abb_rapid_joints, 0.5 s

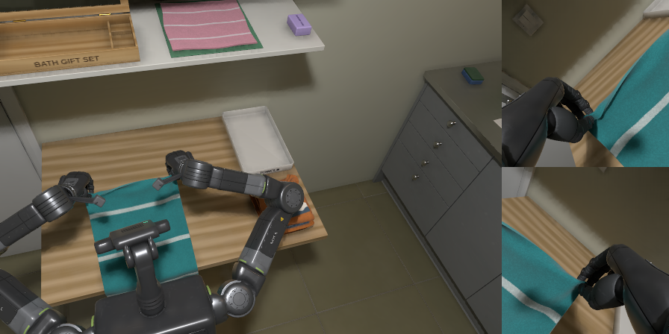R joints 135 44 -65 115 -98 97 -119, 502 -130 236, 21 6 -97, 96 17 22, 0, tips 14 45 122, 21 58 126, 4 55 125, -12 50 122, -27 53 109. L joints 125 42 -54 117 79 -100 56, 499 128 223, 20 -7 -98, -94 26 -21, 0, tips 17 -45 122, 21 -59 125, 4 -55 124, -13 -53 121, -28 -54 110. Torso joints 85. Base. Camera -282 -35 1244, 58 -26 -77, -31 -95 9
T_ROB_R: MoveAbsJ [135.4,43.6,-64.5,115.2,-98.5,96.7,-118.7], vmax, fine, tool0;
T_ROB_R: g_MoveTo 0.0;
T_ROB_R: Set_thumb [14.4,45.0,121.7];
T_ROB_R: Set_index [21.3,58.1,126.0];
T_ROB_R: Set_middle [3.6,55.0,124.8];
T_ROB_R: Set_ring [-12.3,50.0,121.6];
T_ROB_R: Set_little [-27.1,52.8,108.9];
T_ROB_L: MoveAbsJ [125.3,41.9,-53.8,116.8,78.9,-100.4,55.6], vmax, fine, tool0;
T_ROB_L: g_MoveTo 0.0;
T_ROB_L: Set_thumb [16.9,-44.8,121.7];
T_ROB_L: Set_index [20.7,-58.6,125.5];
T_ROB_L: Set_middle [3.8,-55.5,123.8];
T_ROB_L: Set_ring [-12.8,-53.1,121.5];
T_ROB_L: Set_little [-27.9,-54.3,109.5];
Set_torso [85.2];
Set_base [0.0,0.0,0.0];

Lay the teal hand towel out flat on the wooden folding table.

T_ROB_R: MoveAbsJ [128.2,43.0,-68.3,110.2,-105.5,89.7,-123.5], vmax, fine, tool0;
T_ROB_R: Set_thumb [18.4,67.6,110.1];
T_ROB_R: Set_index [20.4,39.8,118.6];
T_ROB_R: Set_middle [4.4,49.0,121.5];
T_ROB_R: Set_ring [-12.3,49.9,121.7];
T_ROB_R: Set_little [-27.0,52.8,108.9];
T_ROB_L: MoveAbsJ [118.6,41.3,-57.2,111.7,72.0,-94.0,50.2], vmax, fine, tool0;
T_ROB_L: Set_thumb [18.6,-66.4,110.4];
T_ROB_L: Set_index [19.6,-41.5,118.2];
T_ROB_L: Set_middle [4.4,-51.7,121.4];
T_ROB_L: Set_little [-27.8,-54.3,109.5];
Set_base [0.1,0.1,0.0];
